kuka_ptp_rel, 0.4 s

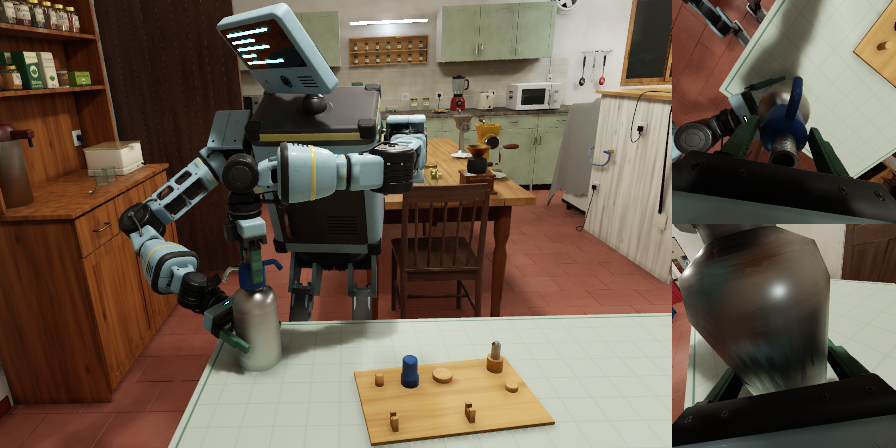R joints 69 46 -79 100 131 -11 101, 503 -61 64, 37 88 -30, 92 -39 0, 96. L joints 115 0 -87 73 -88 93 -161, 500 -66 218, -1 0 -100, 82 58 -1, 68. Torso joints 440. Base. Camera 1352 265 610, -94 -16 -31, -16 99 -4

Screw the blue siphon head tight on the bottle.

R: GRIP(80.0)
L: PTP_REL {A1 2.66, A2 -0.33, A3 1.51, A4 -1.08, A5 2.04, A6 2.27, A7 20.18}
